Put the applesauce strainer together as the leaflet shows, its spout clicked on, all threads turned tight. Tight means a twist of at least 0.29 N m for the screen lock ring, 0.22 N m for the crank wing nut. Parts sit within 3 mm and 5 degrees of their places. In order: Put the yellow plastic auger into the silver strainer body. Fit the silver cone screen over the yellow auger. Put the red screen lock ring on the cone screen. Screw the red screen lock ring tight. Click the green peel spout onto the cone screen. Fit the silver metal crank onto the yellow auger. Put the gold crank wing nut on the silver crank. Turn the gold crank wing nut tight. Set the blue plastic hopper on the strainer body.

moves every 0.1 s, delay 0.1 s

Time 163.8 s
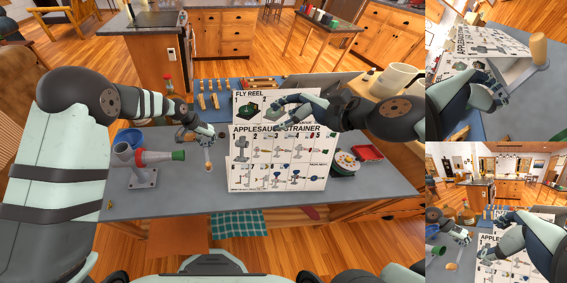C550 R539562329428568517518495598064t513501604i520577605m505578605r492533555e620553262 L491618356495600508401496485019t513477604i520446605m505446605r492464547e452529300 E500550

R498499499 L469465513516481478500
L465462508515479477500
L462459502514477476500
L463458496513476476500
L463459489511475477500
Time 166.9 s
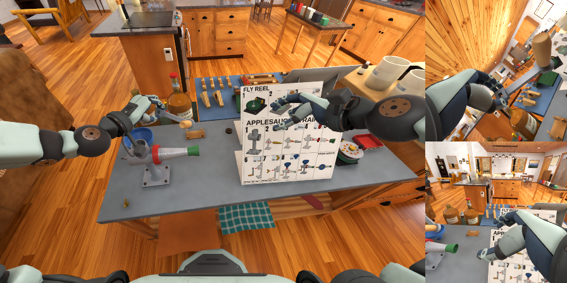C550 R539562329428567517518495598064t513501604i520577605m505578605r492533555e622553264 L456574351529571564470570436019t511477604i520447605m505446605r492463546e413509264 E500550

B483555479
B482559478
B481562477
B480565475
B479567474
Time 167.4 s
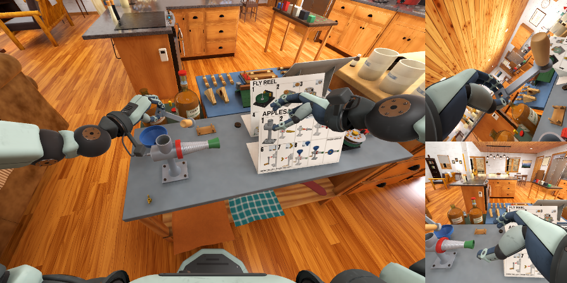C550 R539562329428568517518495598064t513501604i520577605m505578605r492533555e623553265 L457574351529571564470570436019t512477604i520446606m505446605r492463546e414509265 E500550

B479569474
B478570474
B478571473
B479570473
B479570473
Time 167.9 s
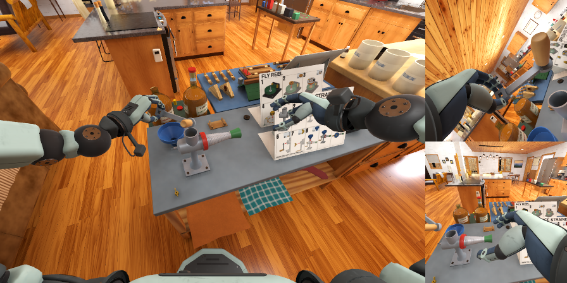C550 R539562329428568517518495598064t513501604i520577605m505578605r492533555e624553265 L457574351530571564470571436019t512477604i520446606m505446605r492463546e415509265 E500550

B479569474
B479568475
B480565475
B480563476
B481560477
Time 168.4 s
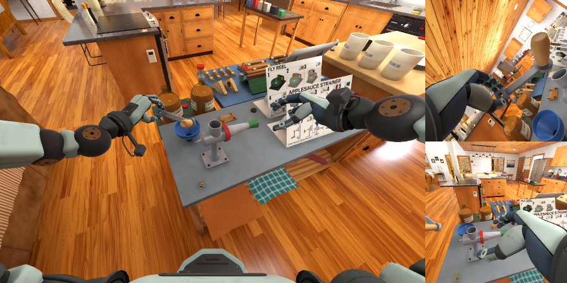C550 R539562329428568517518495598064t513501604i520577605m505578605r492533555e624553265 L457574351530571564470571436019t512477604i520446606m505446605r492463546e415509265 E500550

B482557479
B484553480
B485548482
B486543483
B488538485
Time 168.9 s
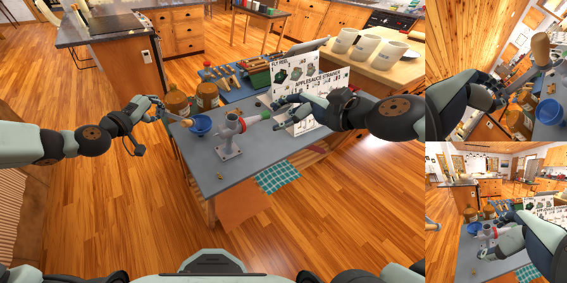C550 R539562329428568517518495598064t513501604i520577605m505578605r492533555e623553264 L457574351530571564470571436019t512477604i520446606m505446605r492463546e414509265 E500550

B489533487
B491528490
B493522492
B495516494
Lt505478493i498512496 B497510496
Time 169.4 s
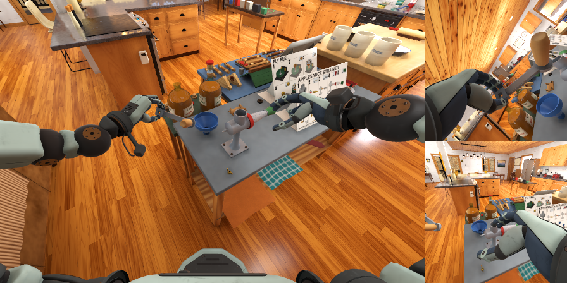C550 R539562329428568517518495598064t513501604i520577605m505578605r492533555e622553264 L457574351530571564470571436019t512477604i520446606m505446605r492463546e413509265 E500550

hold
hold
hold
hold
hold
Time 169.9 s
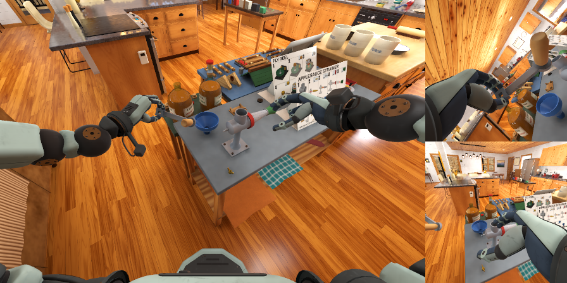C550 R539562329428568517518495598064t513501604i520577605m505578605r492533555e620553262 L457574351529571564470570436019t513478604i520446606m505446605r492463546e411509264 E500550

hold
hold
hold
hold
L504502501502502502500
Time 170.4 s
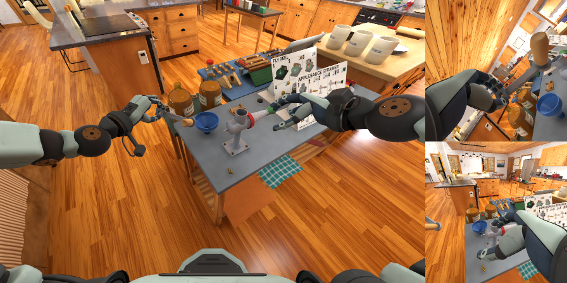C550 R539562329428568517518495598064t513501604i520577605m505578605r492533555e620553262 L457574351530571564470570436019t513478604i520446606m505446605r492463546e411509264 E500550

L509505504504505505500
L516511509507511510500
L522517512510517516500
L524522512512522519500
L525524510513524520500
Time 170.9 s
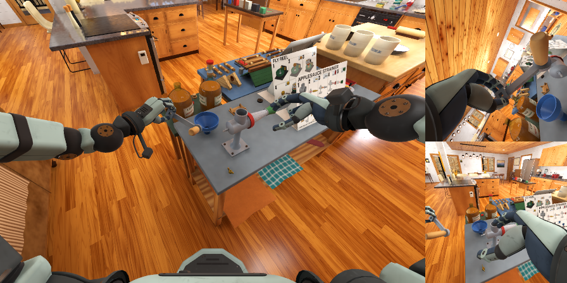C550 R539562329428568517519495598064t513501604i520577605m505578605r492533555e620553263 L465580356529569567445569453019t513478604i520446606m505446605r492463546e412514274 E500550

L525526508515525519500t503477492m500509496
L524527508517526518500
L523527508518526517500
L524528508520527515500
L524529507521526512500
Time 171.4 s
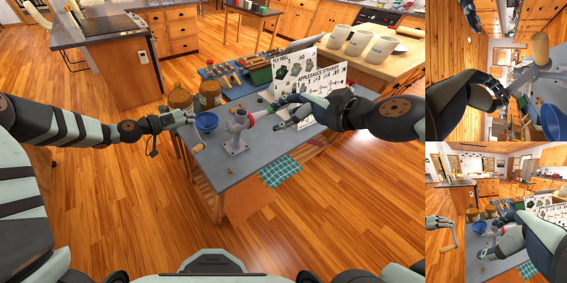C550 R539562329428568517518495598064t513501604i520577605m505578605r492533555e620553262 L477593361537561570415552500019t513478604i520446606m506446605r492463546e418527292 E500550

L523530507522525510500
L523530508524525508500
L524530508525524506500e513553522
L524530507524521504500e510555516
L523528507523518503500e509557513
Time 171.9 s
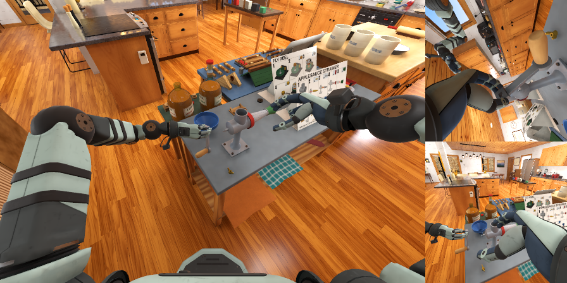C550 R539562329428568517519495598064t513501604i520577605m505578605r492533555e620553262 L493611365564537567424520562019t513478604i520446606m506446605r492463546e426551307 E500550

L521525507519515501500
L518520506515512500500
L513512503510508500500
L507506501505503500500e505522499
L503501500e500510499
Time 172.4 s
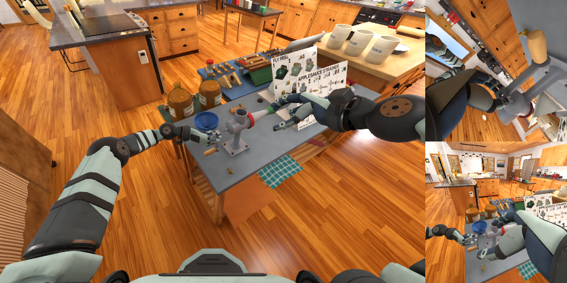C550 R539562329428568517519495598064t513501604i520577605m505578605r492533555e620553262 L503621368579520559441498580019t514478604i520446606m506446605r492463546e433577310 E500550

L500499498500500500500e498506499
hold
hold
hold
hold
L503499500502501498500
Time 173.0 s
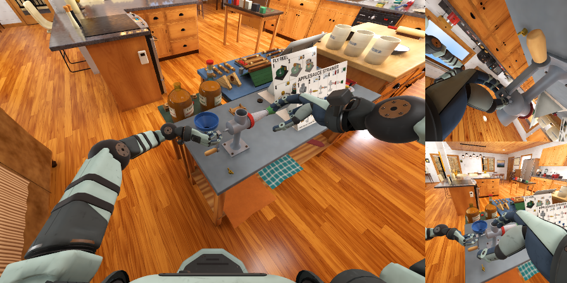C550 R539562329428568517518495598064t513501604i520577605m505578605r492533555e620553262 L504622369579519559441498580019t514478604i520446606m506446605r492463546e433580310 E500550

L505499503503501497500
L506499504502500497500
L506498504501500497500e506518497
L505498502501500498500
L504499501
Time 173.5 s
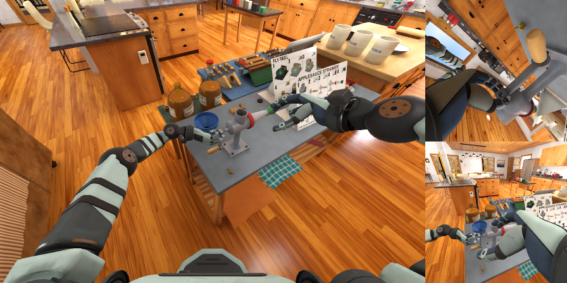C550 R539562329428568517518495598064t513501604i520577605m505578605r492533555e620553262 L507622371580514558441498581019t514478604i520446606m506446605r492463546e435587309 E500550

L505498501
L504499500
L502498500
L500499499
hold
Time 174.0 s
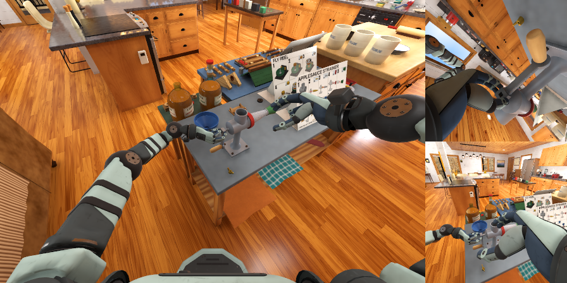C550 R539562329428568517518495598064t513501604i520577605m505578605r492533555e620553262 L509621373580513558441498581019t514478604i520446606m506446605r492463546e438590309 E500550

hold
Lt502477492m499509497
hold
hold
hold
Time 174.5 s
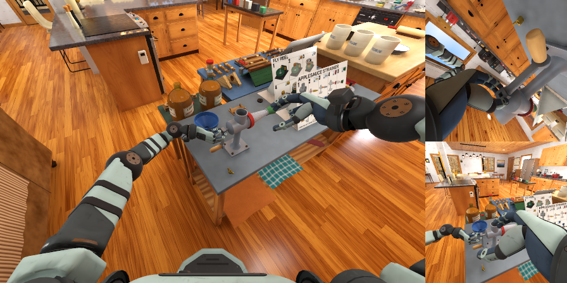C550 R539562329428568517518495598064t513501604i520577605m505578605r492533555e620553262 L509621373580513558441498581019t513477604i520446606m505446605r492463546e438590309 E500550

L499498497
hold
hold
L499498497500501499500
L499498497501501498500
